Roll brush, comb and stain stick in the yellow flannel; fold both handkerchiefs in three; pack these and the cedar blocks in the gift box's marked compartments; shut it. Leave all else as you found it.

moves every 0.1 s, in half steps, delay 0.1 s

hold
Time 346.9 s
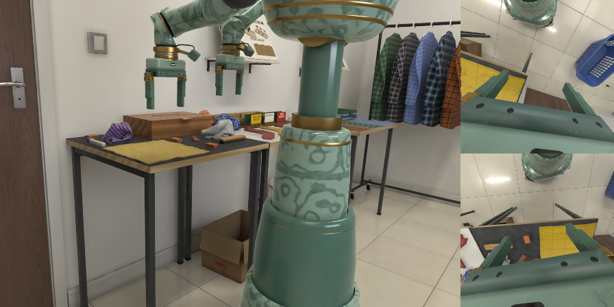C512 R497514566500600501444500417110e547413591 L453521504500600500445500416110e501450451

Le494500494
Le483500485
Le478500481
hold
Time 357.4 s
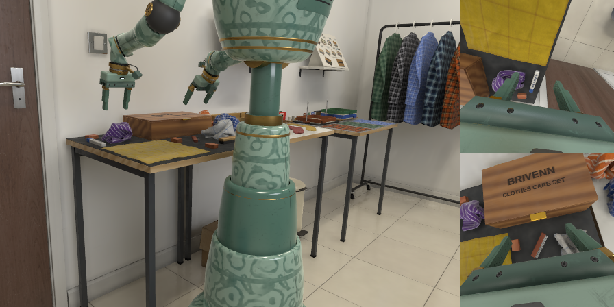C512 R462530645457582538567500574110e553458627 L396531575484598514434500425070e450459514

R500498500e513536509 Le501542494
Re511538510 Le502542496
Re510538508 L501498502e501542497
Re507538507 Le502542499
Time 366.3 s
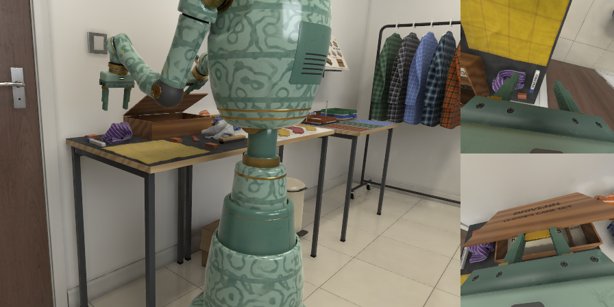C512 R445520662442563552567500575050e547502642 L396531575485598514433500425070e452511524

R489478509503500505500
R482466516506500506500e488494503
R476456522507498507500e483490506
R469450529508498509500
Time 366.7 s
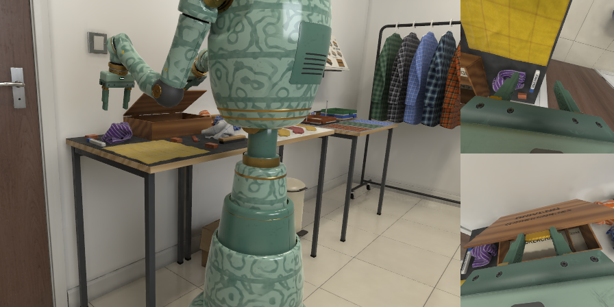C512 R442515664440559554567500574050e545501643 L396531575485598514433500425070e452511524

R464448532509500511500
R458448538511500510500
R455452540509498511500 L500500500
R453456541509498511500
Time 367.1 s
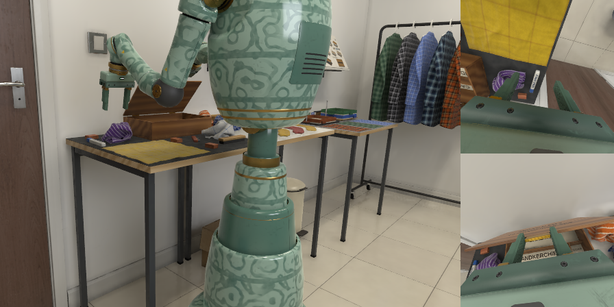C512 R434503672436551558567500574050e539497646 L396531575485598514433500425070e452511524

R454462543512498511500
R451466545512498511500
R449470546509498511500
R451476545509498511500
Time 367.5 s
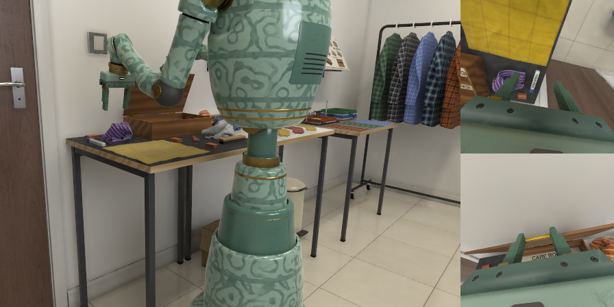C512 R423495681432542561567500574050e532490649 L396531575485598514433500425070e452511524

R453482541509500511500
R456486539508500509500
R460490537507498507500
R465494531506498506500
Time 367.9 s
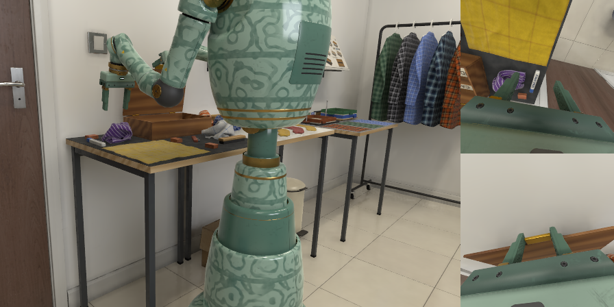C512 R412491691430533563567500574050e524484650 L396531575485598514433500425070e452511524

R473496524506500506500
R480498517505500504500
R487500513502500503500
R493500507
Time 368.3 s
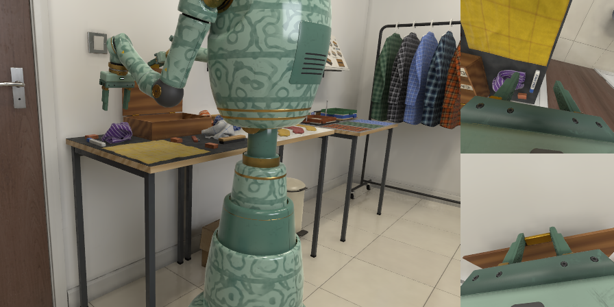C512 R407490696429528564567500575050e518479649 L396531575485598514433500425070e452511524

hold
hold
hold
R500500500
R496500505501500502500
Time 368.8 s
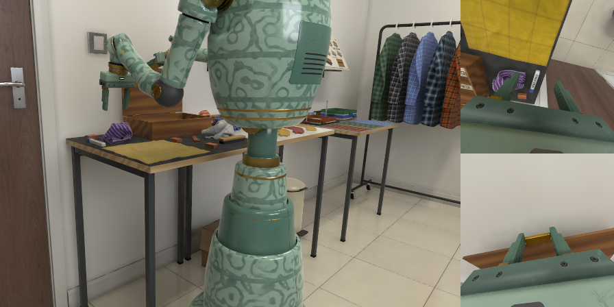C512 R406490697429528564567500574050e517479648 L396531575485598514433500425070e452511524

R493500507
R493500507501500502500
R493500507
R491500508503500501500
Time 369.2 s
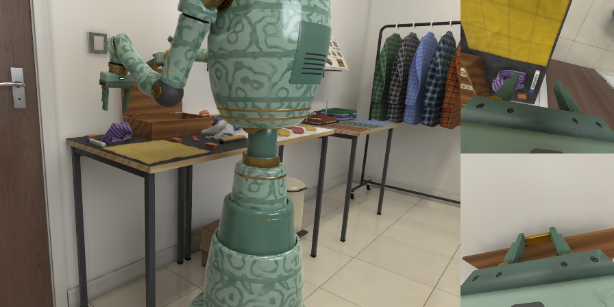C512 R404490698428526565567500574050e515478648 L396531575485598514433500425070e452511524

R491500508504498502500
R493500507
R494500506501500502500
R494500506
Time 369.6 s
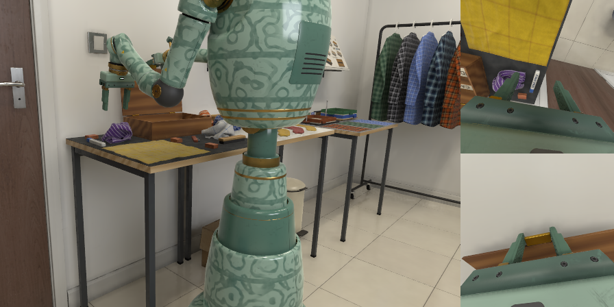C512 R402491700428525564566500575050e513476647 L396531575485598514433500425070e452511524

hold
hold
hold
R502498499500500500520
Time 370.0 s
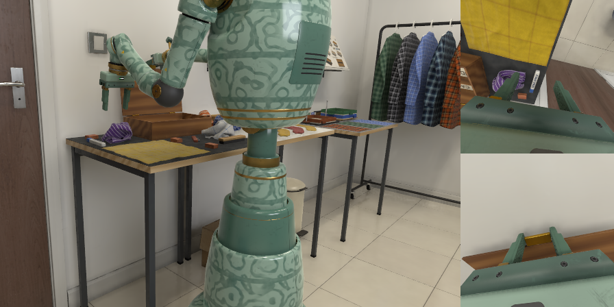C512 R402491700428524565567500575050e512475647 L396531575485598514433500425070e452511524

hold
hold
hold
hold
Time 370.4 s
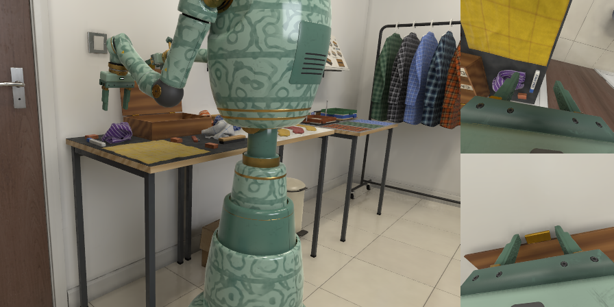C512 R402491700428524565567500575070e512475647 L396531575485598514433500425070e452511524

hold
R500500500
hold
hold
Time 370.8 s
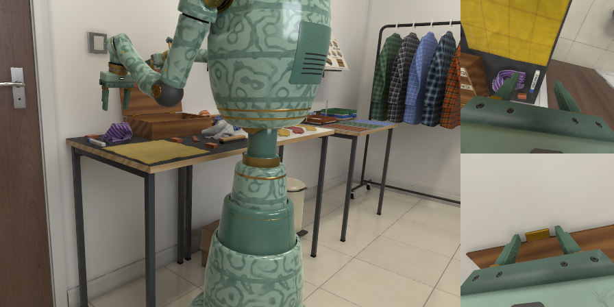C512 R402491700428524565567500575070e512475647 L396531575485598514433500425070e452511524

hold
hold
R502498499
hold
R502498499
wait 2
R516504488498500497510
R532510473493500493500
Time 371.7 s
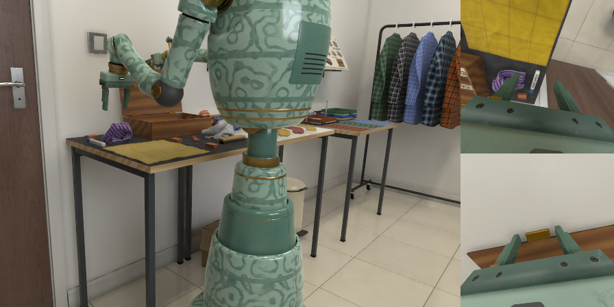C512 R402491700428525565567500575070e512475647 L396531575485598514433500425070e452511524

R549516457489500486500
R559520447484500482500
R564524441484500482500
R564528441484500482500
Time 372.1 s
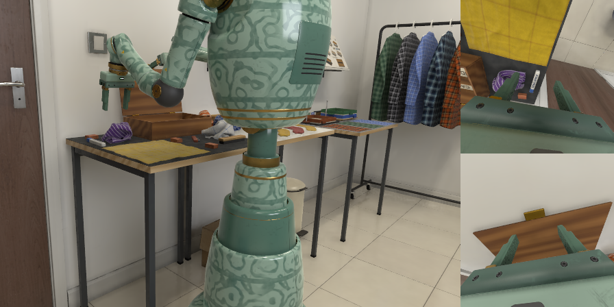C512 R413494690431538562567500574080e522482650 L396531575485598514433500425070e452511524

R564534443483500480500
R564538443482500478500e533534489
R564542443481500477500e530534484
R561544443480500479500
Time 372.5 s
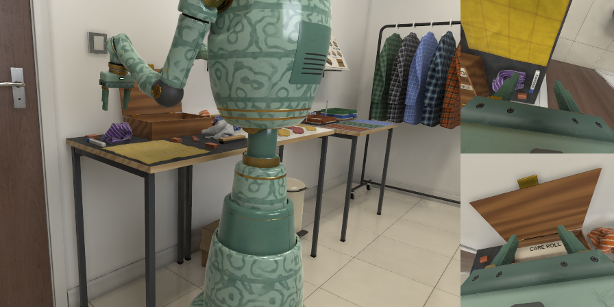C512 R428502678438556555567500575080e531490649 L396531575485598514433500425070e452511524

R561544443480500479500
R560544446482500478500
R555538451484500482500
R546532457486500485500
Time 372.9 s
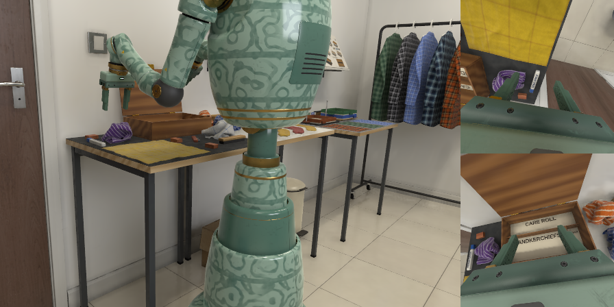C512 R441512666448571546566500575080e537496646 L396531575485598514433500425070e452511524

R535526469490500488500
R524518478494502490500
R513508487
R504502495
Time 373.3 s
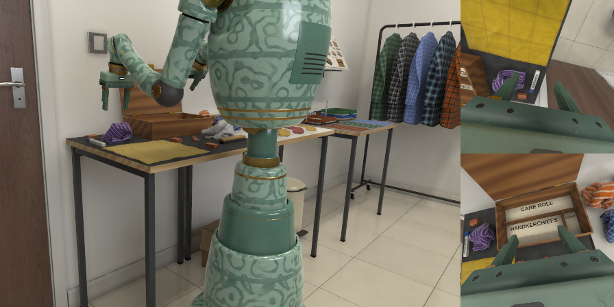C512 R448517659454578542567500574080e541499643 L396531575485598514433500425070e452511524

R500500500497500499500
hold
hold
hold
